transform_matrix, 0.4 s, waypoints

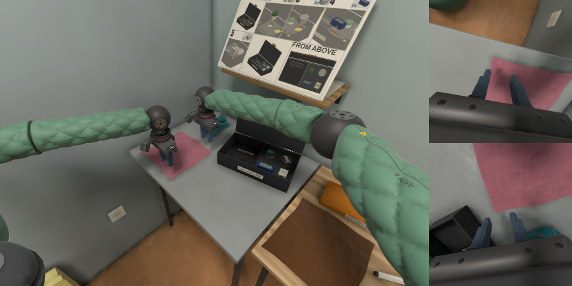R 834 332 91, 0 0 -100, 41 91 0, 37. L 632 426 91, 0 0 -100, 41 91 0, 38. Base. Head 20 39. Camera 144 38 675, 72 27 -64, 35 -94 0
right matrix: -0.912 0.409 0.001 0.834 0.409 0.912 -0.002 0.332 -0.002 -0.002 -1.000 0.091; gripper: 0.037
left matrix: -0.911 0.412 0.000 0.632 0.412 0.911 -0.002 0.426 -0.001 -0.002 -1.000 0.091; gripper: 0.038
base: 0.000 0.000 0.000
head: 0.355 0.679

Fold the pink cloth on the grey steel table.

right matrix: -0.914 0.405 0.001 0.836 0.405 0.914 -0.003 0.332 -0.002 -0.003 -1.000 0.079; gripper: 0.033
left matrix: -0.913 0.408 0.005 0.633 0.408 0.913 0.003 0.427 -0.004 0.005 -1.000 0.079; gripper: 0.034
head: 0.356 0.676
